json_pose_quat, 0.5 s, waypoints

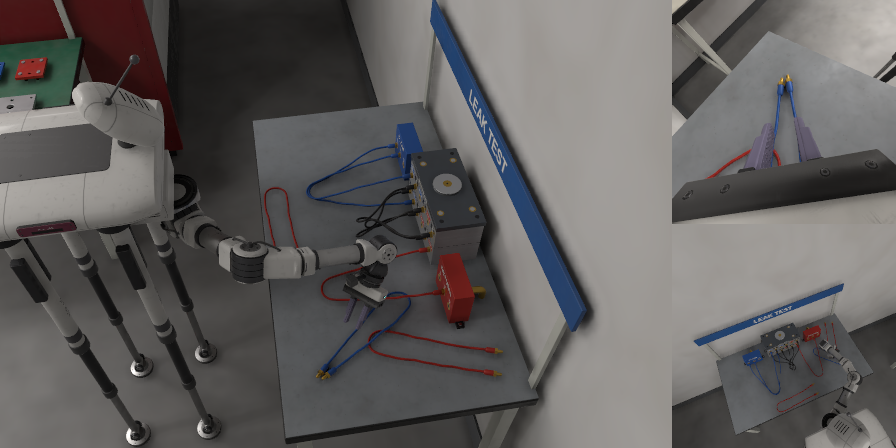R 684 -350 114, -44 -47 -76, -73 69 0, 29. Base. Camera 513 -1250 1621, 9 64 -76, 99 -16 -2
{"arm": {"position": [0.684, -0.350, 0.114], "rotation": [0.315, 0.372, -0.862, 0.137], "gripper": 0.029}, "base": [0.000, 0.000, 0.000]}

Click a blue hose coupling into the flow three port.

{"arm": {"position": [0.643, -0.422, 0.066], "rotation": [0.331, 0.234, -0.910, 0.084]}}
